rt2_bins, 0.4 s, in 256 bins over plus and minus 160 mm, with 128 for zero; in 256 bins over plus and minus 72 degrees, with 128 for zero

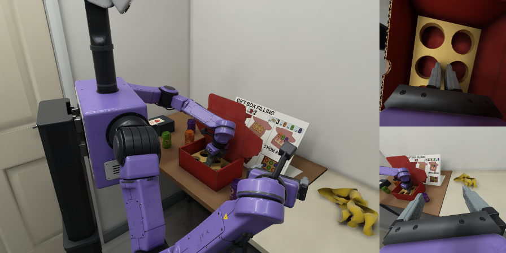R 361 -458 1191, 78 52 -35, 55 -83 1, 94. L 468 42 902, -9 34 -94, 96 26 0, 14. Base. Camera -56 -817 1565, 39 81 -43, 90 -43 1

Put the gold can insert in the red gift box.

0 128 128 128 128 128 128 0 128 128 114 128 128 128 255 128 128 128
